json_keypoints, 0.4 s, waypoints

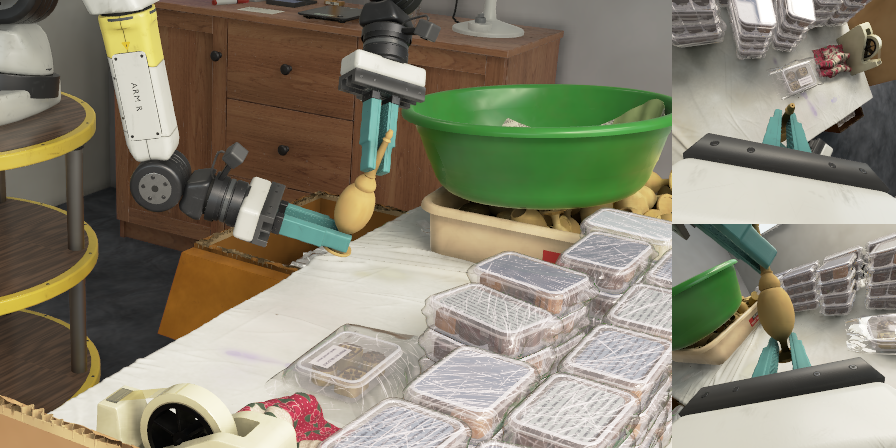R 759 81 830, 87 43 -25, 41 -90 -12, 20. L 800 87 942, 22 -49 -84, -59 -76 29, 11. Camera 1452 -1201 1352, -45 83 -33, 87 50 5
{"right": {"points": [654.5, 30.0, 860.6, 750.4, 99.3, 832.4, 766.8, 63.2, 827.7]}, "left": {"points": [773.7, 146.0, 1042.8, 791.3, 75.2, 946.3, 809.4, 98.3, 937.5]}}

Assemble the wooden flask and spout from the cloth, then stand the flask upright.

{"right": {"points": [656.3, 31.7, 865.2, 755.3, 96.0, 838.5, 767.9, 67.7, 835.1]}, "left": {"points": [770.7, 146.5, 1011.0, 783.5, 77.9, 912.5, 798.4, 97.1, 904.4]}}
